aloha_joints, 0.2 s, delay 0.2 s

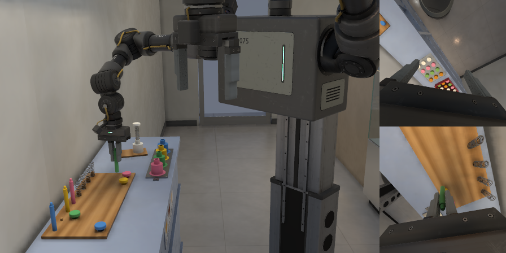R joints 93 81 -123 115 -62 -12 -91, 329 -516 130, 1 0 -100, 53 -85 0, 13. L joints 137 15 -133 78 -75 50 142, 576 236 524, 0 0 -100, 0 100 0, 110. Torso joints 905. Base. Camera 1052 740 657, -63 -73 -28, -75 66 -3
[2.395, 0.256, -2.328, 1.354, -1.301, 0.872, 2.476, 1.00, 1.618, 1.411, -2.145, 2.011, -1.077, -0.210, -1.581, 0.12, 0.905, 0.000, 0.000, 0.000]

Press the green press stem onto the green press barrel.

[2.396, 0.257, -2.327, 1.357, -1.301, 0.870, 2.478, 1.00, 1.558, 1.788, -2.108, 2.153, -1.094, -0.287, -1.831, 0.07, 0.905, 0.000, 0.000, -0.001]
